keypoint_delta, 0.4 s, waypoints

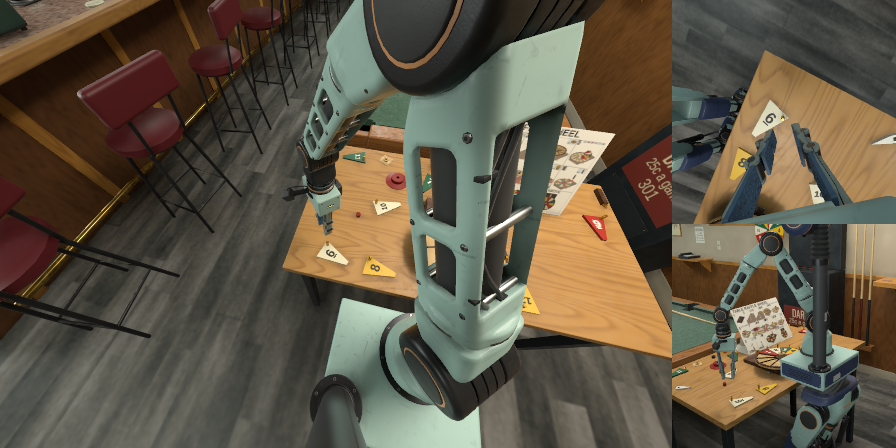R -35 588 353, 1 100 -1, -47 1 88, 30. Base. Camera 735, 0 86 52, 100 0 0

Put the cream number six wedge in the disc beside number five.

R503583499499500500499500500 B500500500
